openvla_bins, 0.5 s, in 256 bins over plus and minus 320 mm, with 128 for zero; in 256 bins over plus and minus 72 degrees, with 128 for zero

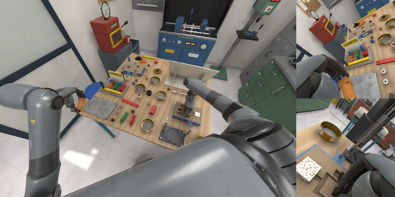R 321 94 808, -1 59 81, -33 76 -56, 11, tips 16 32 123, 25 60 124, 6 60 125, -14 43 56. L -351 24 503, 0 59 81, 9 80 -59, 68, tips 17 -2 124, 27 -87 125, 6 -87 125, -14 -43 56. Base. Head -20 54. Camera 1627, 0 -59 -80

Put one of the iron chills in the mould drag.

128 127 127 130 123 132 0 128 128 128 128 128 128 128 128 128 128 128 128 128 128 128 128 128 128 141 128 128 128 128 128 128 128 128 128 128 128 128 128 128 128 128 128
